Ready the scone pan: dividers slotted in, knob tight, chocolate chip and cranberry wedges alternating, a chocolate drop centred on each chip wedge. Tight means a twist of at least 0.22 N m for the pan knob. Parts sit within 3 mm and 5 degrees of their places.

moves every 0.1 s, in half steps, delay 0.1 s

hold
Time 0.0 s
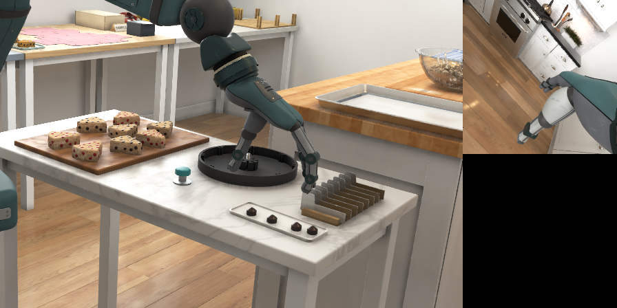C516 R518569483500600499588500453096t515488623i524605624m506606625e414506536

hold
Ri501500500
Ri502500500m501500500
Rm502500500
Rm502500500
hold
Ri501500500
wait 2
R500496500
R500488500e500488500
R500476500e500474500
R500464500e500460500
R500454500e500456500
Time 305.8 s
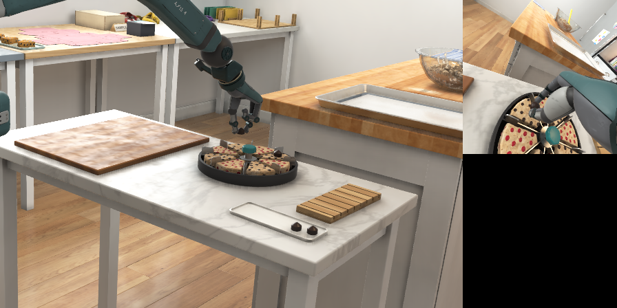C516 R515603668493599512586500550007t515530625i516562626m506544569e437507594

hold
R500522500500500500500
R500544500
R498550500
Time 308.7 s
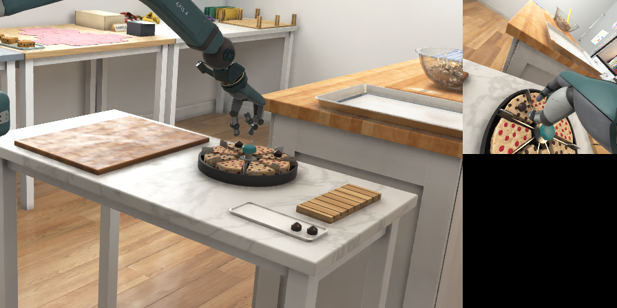C516 R516604664494599510586500550015t515526624i515568625m507544574e438506593

R473498492487472487500
R457498485478458478500i500494500
R451498482476452474500i500498500
R451500482476452476500t500502499i500496499m500500498
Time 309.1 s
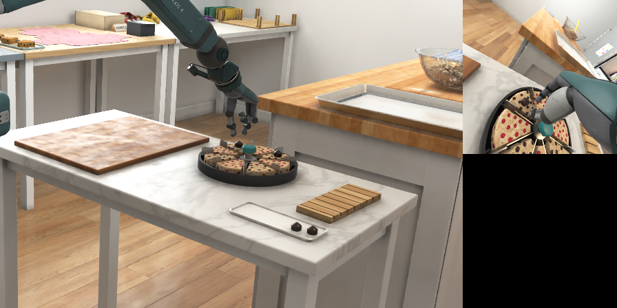C516 R512603662501600502577498564008t515530624i515563626m507544575e436502592

R453502484478454476500t500502500i500498500m499500500
R461510487481462481500i500496499m500500499
R473524490487474487500t500501500m500500498
R484534495492486493500i500499500m500500501
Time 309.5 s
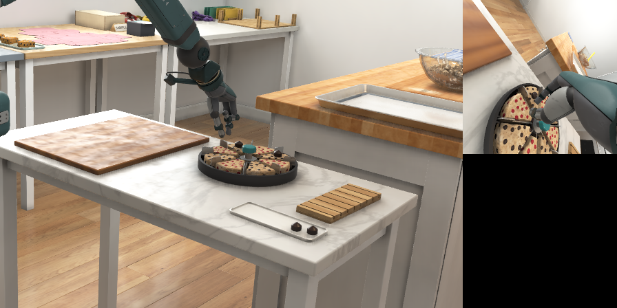C516 R503604658520597490553498585005t515532624i516560625m506544574e431495592

R494534500i500502500
R498532500t500500501i500502501
R500534500
R500530502
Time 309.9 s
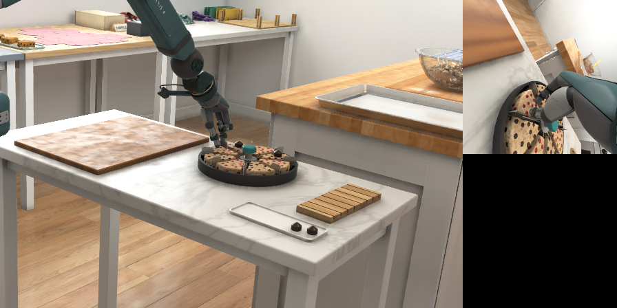C516 R502611657524596488547500588004t515533624i516560625m506544575e432498594

R501516508
R501506512500500502500t500499500
R501504516i499501500
R501502514i499502500
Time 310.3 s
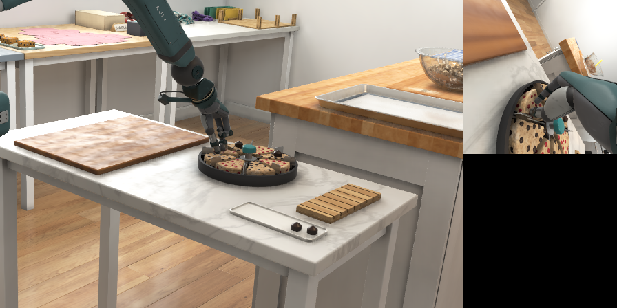C516 R502614659523596488547500588004t515533625i516559625m506544575e433501595

R501498508t501500499
R502492504i499504500
R500486502t502501499
R500476500t502502500i499504501
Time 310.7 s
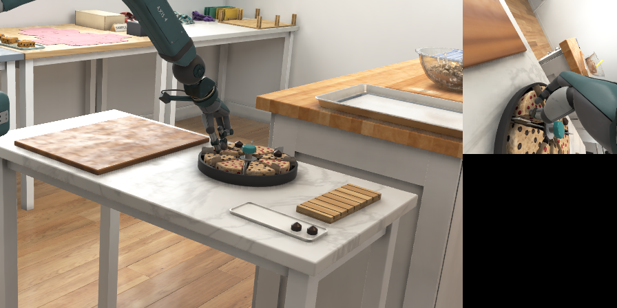C516 R502613660523597488547500588005t514531624i516559625m506544575e433502595

R498462494t501503500i500499500m500500499
R499460492i500497500m500500497
R498474494
Rt499499500i500501500m500500501
